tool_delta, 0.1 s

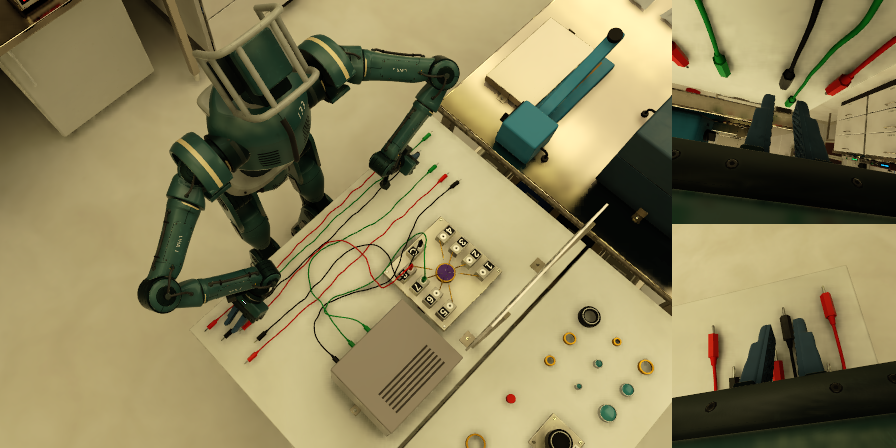R -306 1736 376, -52 67 -52, -70 0 71, 20. L 231 1737 923, 52 68 52, -72 1 70, 20. Base. Camera 1783, -1 93 37, 100 1 0

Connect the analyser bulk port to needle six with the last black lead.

R500500501 L500500501500500500500 B500500500
